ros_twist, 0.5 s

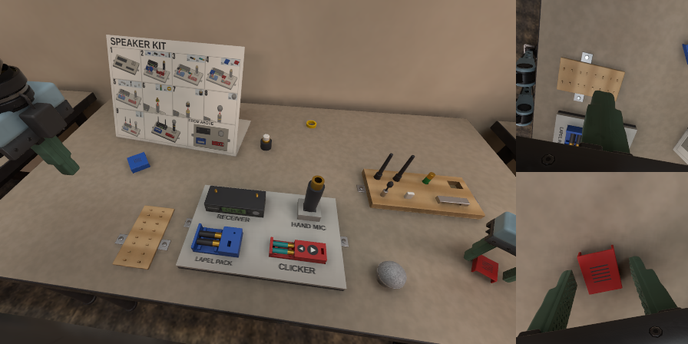R 423 -436 22, -1 0 -100, 53 85 0, 56. L 414 360 212, 0 0 -100, 100 1 0, 0. Base. Camera 207 10 482, 66 9 -75, 13 -99 0

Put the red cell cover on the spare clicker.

right_twist: {linear: {x: -0.001, y: 0.000, z: -0.014}, angular: {x: 0.00, y: 0.00, z: 0.01}}
right_gripper: {position: 0.056}
left_twist: {linear: {x: 0.000, y: 0.000, z: 0.000}, angular: {x: 0.00, y: 0.00, z: 0.00}}
left_gripper: {position: 0.000}
cmd_vel: {linear: {x: 0.000, y: 0.000}, angular: {z: 0.000}}
